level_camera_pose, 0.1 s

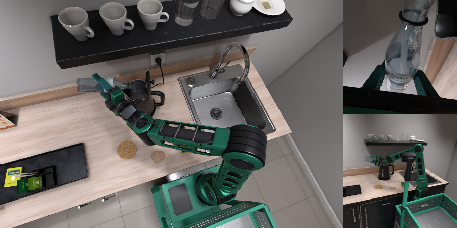R -260 704 421, -70 14 70, -7 96 -26, 60. Camera 970, 9 92 37, 100 -10 0
R435676355430514570493596474060

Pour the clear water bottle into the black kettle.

R435675355429513570492596474054
